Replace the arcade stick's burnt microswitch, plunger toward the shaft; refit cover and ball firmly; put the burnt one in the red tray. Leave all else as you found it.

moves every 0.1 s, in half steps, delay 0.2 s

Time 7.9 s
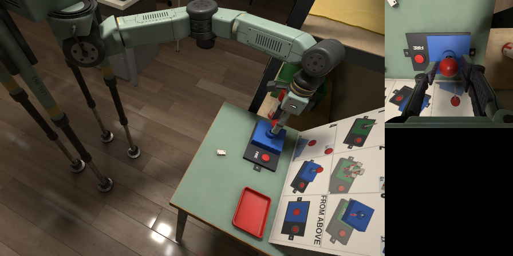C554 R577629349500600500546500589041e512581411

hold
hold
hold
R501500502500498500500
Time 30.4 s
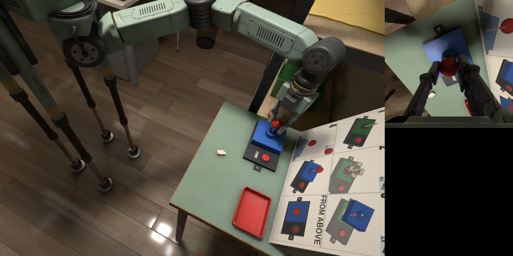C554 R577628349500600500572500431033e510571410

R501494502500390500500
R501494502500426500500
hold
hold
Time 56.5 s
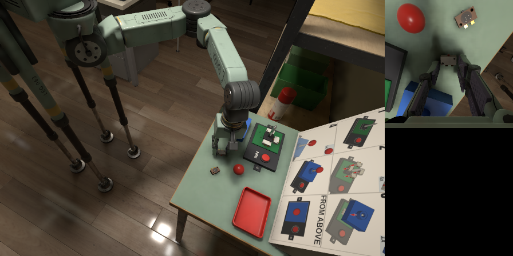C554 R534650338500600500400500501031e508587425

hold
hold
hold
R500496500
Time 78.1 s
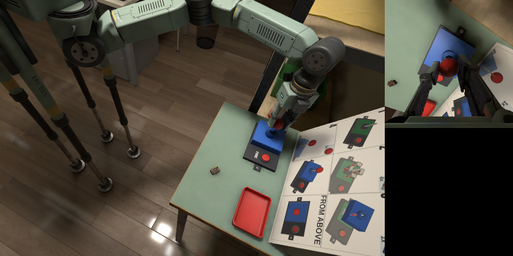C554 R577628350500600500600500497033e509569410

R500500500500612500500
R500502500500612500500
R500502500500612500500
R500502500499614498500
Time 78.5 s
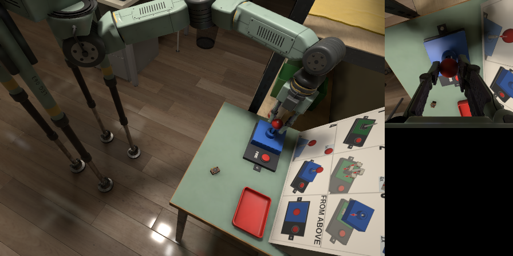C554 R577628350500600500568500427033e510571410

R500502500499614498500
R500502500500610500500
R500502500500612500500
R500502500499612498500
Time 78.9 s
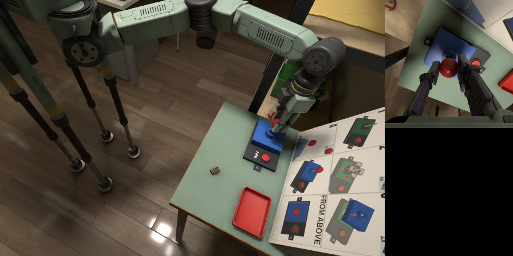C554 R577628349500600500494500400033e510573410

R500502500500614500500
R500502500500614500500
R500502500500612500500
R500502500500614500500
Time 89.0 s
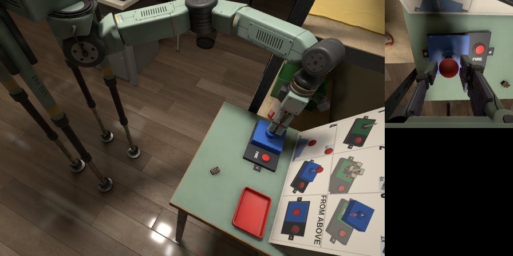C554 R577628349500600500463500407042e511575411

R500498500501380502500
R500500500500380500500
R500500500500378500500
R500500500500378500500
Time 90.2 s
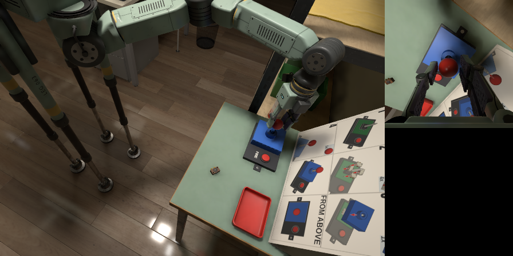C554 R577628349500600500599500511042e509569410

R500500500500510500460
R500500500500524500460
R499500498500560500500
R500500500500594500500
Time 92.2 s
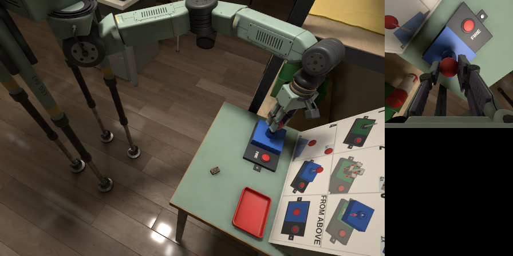C554 R577628350500600500401500484033e511577411

R500502500499614498500
R500502500500616500500
R500502500500616500500
R500502500500614500500
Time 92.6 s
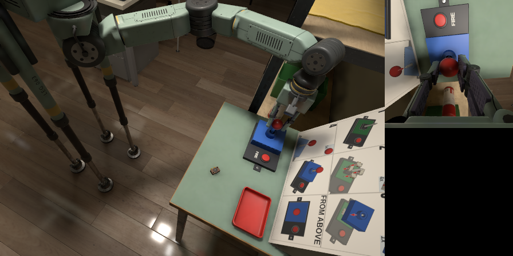C554 R577628350500600500421500562033e511578411

R500502500499616498500
R500502500499610498500
R500502500500572500500
hold
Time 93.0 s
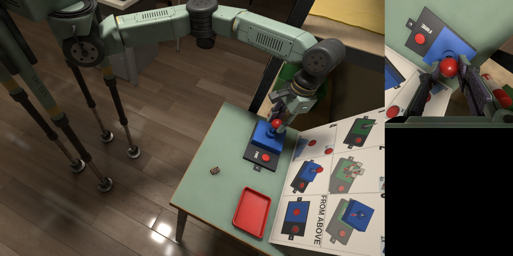C554 R577628349500600500492500600033e511579410

hold
hold
R500502500500492500510
R500502500500478500509
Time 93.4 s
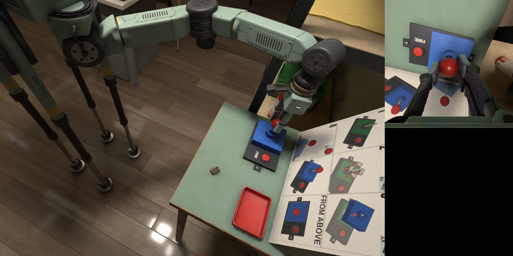C554 R577628349500600500523500597033e511580410

R500500500500440500500
R500498500500402500500
R500498500500382500500
R500500500500380500500
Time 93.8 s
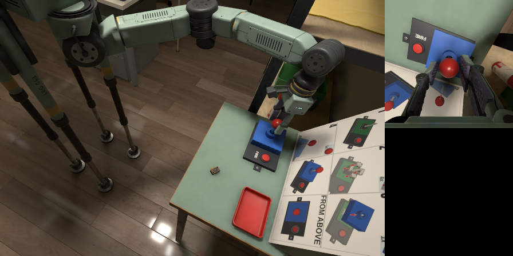C554 R577629349500600500504500600042e511579411

R500500500500378500500
R500500500500378500500
R500500500498380501500e502498499
R500500500498380501500
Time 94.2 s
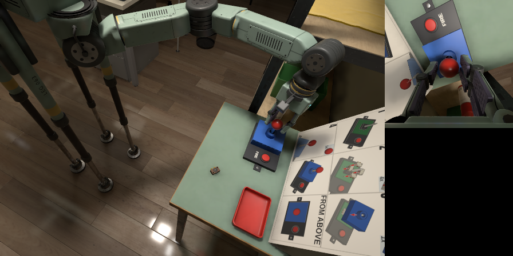C554 R577628349500600500427500568042e511578411

R500500500500380500500
R500498500500378500500
R500498500500380500500
R500500503501380502500
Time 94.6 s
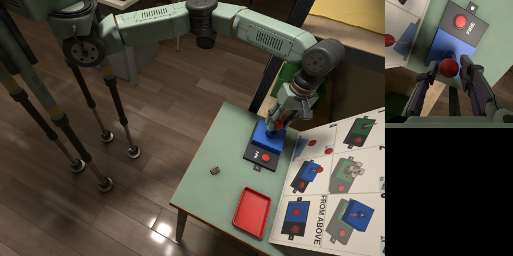C554 R577629349500600500401500489042e511577411

R500502500501380502500
R500500500500378500500
R500500500500380500500
R500498500500380500500
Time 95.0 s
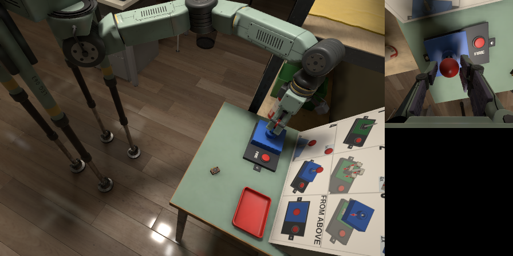C554 R577628350500600500444500417042e511575410

R500500500500380500500e500498500
R500500500500380500500
R500500500498380501500
R500500500498380501500
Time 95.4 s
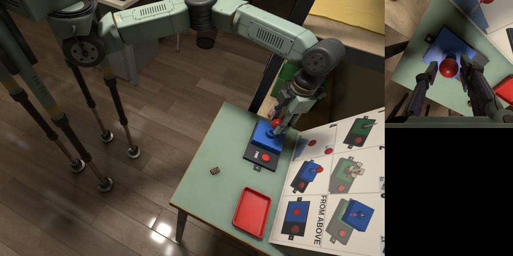C554 R577628349500600500528500404042e510573410

R500500500500380500500
R500500500501382502500
R499500498500406500500
R500498500500430500500
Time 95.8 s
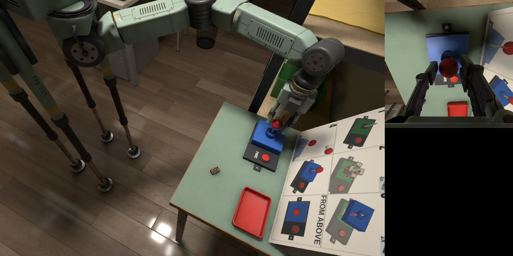C554 R577628350500600500591500459042e510571410

R500498500500462500500
R500500500
hold
hold
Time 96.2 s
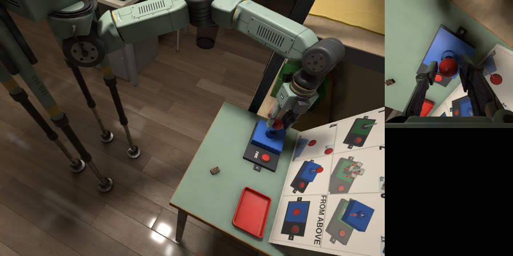C554 R577628350500600500599500510042e509569410

R500500500500510500460
R500500500500526500460
R500500500500560500460
R500500500500592500463
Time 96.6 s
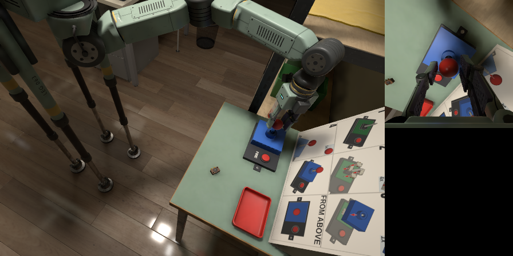C554 R577628349500600500600500508042e509570410

R501500502500612500500
R501500502500616500500
R501500502499616498500
R503500500499616498500
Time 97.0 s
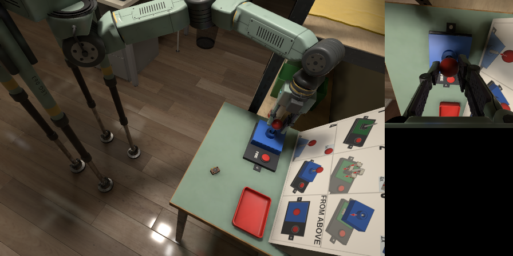C554 R577628349500600500588500453033e510571410

R503500500499616498500
R502500499499614498500
R502500499499616498500
R502502499499616498500
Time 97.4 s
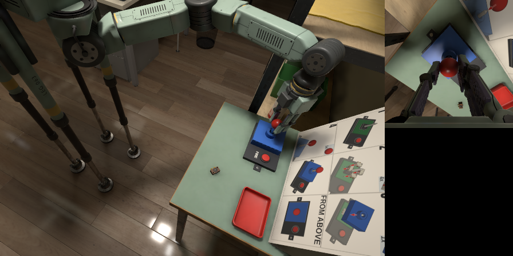C554 R577628350499600500525500403033e510574410

R502502499499616498500
R502502499499614498500
R502502499499616498500
R502502499500616500500
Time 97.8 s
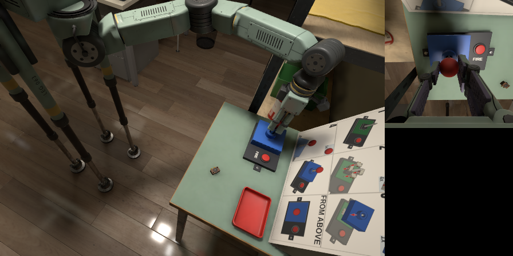C554 R577628350500600500446500416033e511575411

R502502499500614500500
R500502500500614500500
R500502500500616500500
R500502500500616500500
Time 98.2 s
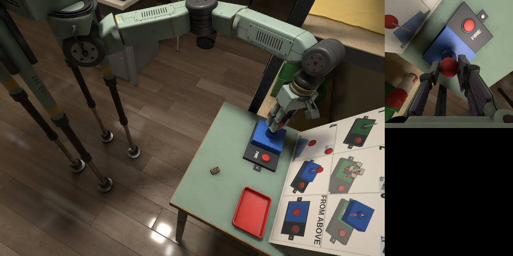C554 R577628350500600500401500483033e511577411

R500502500500618500500
R500502500500616500500
R500502500500614500500
R500502500500614500500
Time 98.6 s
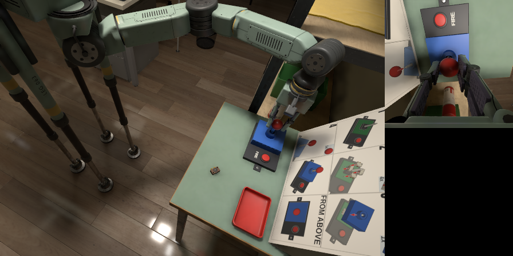C554 R577628350500600500421500562033e511578411

R500502500500614500500
R500502500500610500500
R500502500500570500500
R500502500500526500500
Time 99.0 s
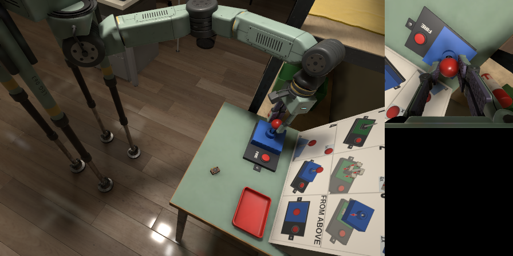C554 R577628349500600500492500600033e511579410

hold
hold
R498502501500492500510
R498502501500478500509
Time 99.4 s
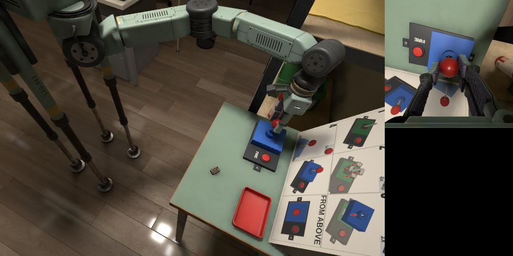C554 R577628349500600500523500597033e512580410

R500500500498440501500
R502498499498404501500
R500500500500388500500
R500500500500382500500
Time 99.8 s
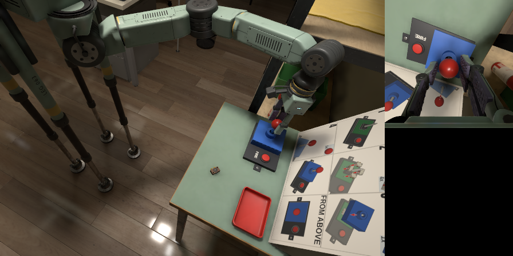C554 R577629349500600500503500600042e511579411

R500500500500384500500
R500500500500382500500e500500500
R500500500500382500500
R500500500500384500500
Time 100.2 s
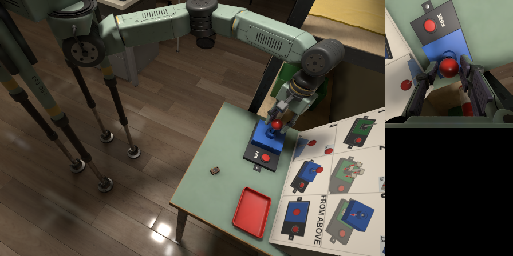C554 R577629349500600500429500570042e511578411

R500498500500382500500
R500500500498382501500
R500500500498384501500
R501500502501384502500
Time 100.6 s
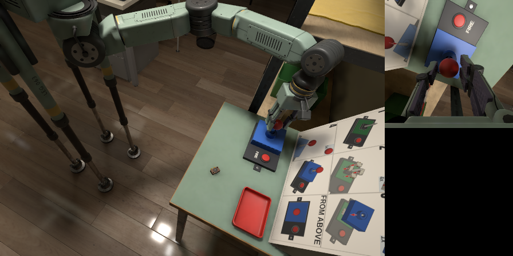C554 R577629349500600500400500493042e511577411

R500498500501382502500
R500500500500382500500
R500500500500382500500
R500500500500382500500
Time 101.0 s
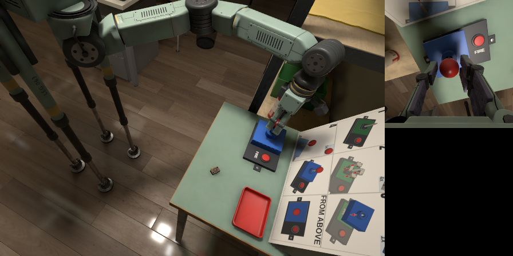C554 R577629349500600500438500421042e511576410

R500500500500380500500
R500500500500382500500
R500500500498380501500
R499498498498384501500
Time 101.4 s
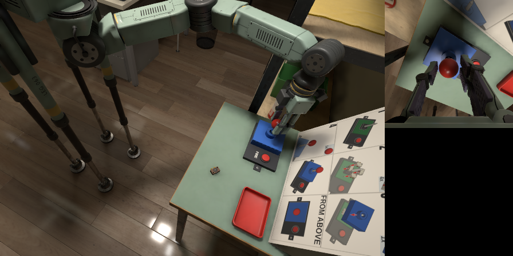C554 R577629349500600500518500402042e510574410

R500498500501384502500e499496498
R500500500501382502500
R500502500500382500500
R500500500500388500500
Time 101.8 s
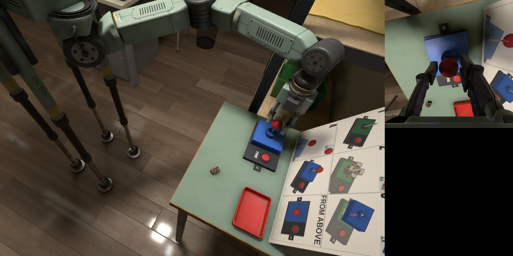C554 R577628349500600500586500448042e510572410

R500498500500408500500
R500498500500432500500
R500500500498464501500
R500500500500486500500
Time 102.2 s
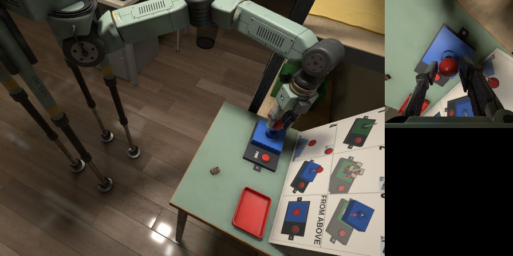C554 R577628349500600500597500524042e509570410

hold
R500500500500500500500
R500500500500502500460
R500500500500510500460
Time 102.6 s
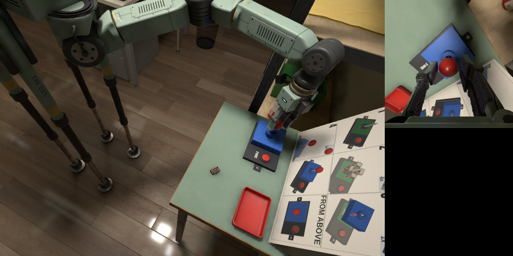C554 R577628349500600500592500540042e509569410

R500500500500526500460
R500502500500560500463
R501502502500594500500
R501502502500610500500
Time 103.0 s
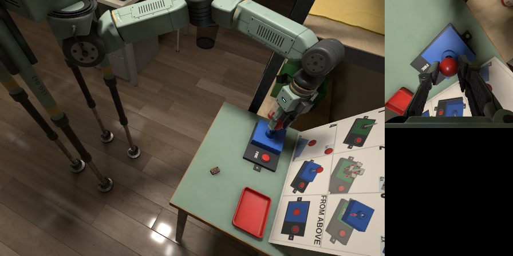C554 R577628349500600500595500532034e509569410

R501502502500614500500
R501502502499614498500
R501502502499614498500
R501502502499614498500
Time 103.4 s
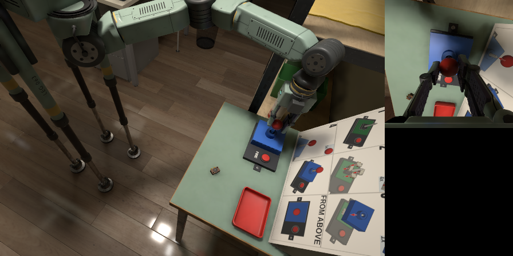C554 R577628349500600500592500461033e510571410

R503502500499612498500
R502502499499614498500
R502502499499614498500
R502502499499616498500
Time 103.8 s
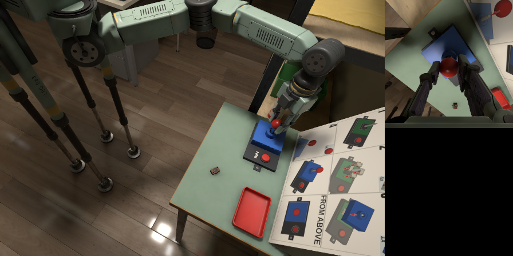C554 R577628349499600500534500406033e510574410

R502502499499616498500
R502502499499614498500
R502502499499616498500
R502502499497614500500
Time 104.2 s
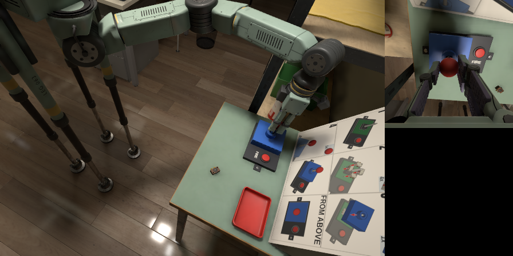C554 R577628350500600501455500411033e511575410

R502502499498616501500
R502502499500616500500
R500502500500614500500
R500502500500614500500
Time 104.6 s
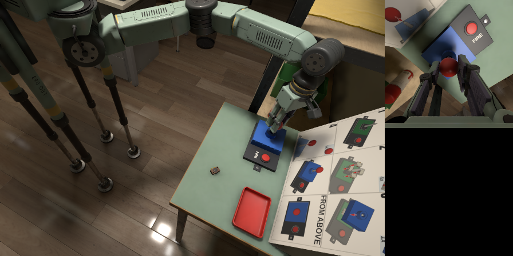C554 R577628350500600500404500473033e511577411

R500502500500614500500
R499502498500616500500
R499502498500612500500
R500502500500600500500
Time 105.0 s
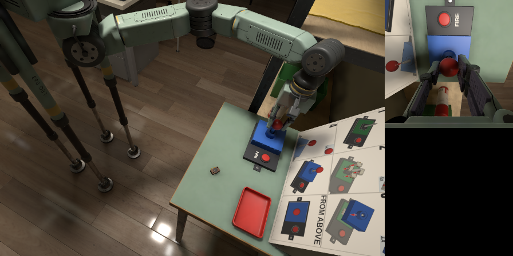C554 R577629350500600500415500552033e511578411

R500504500500586500500
R500504500500566500500
R500504500500550500500
R500504500500530500500
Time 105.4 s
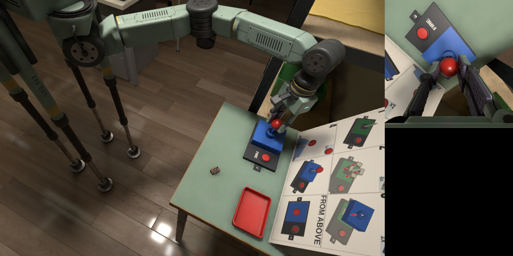C554 R577629349500600500470500595033e511579410

hold
hold
R498502501500520500500
R498502501500542500500
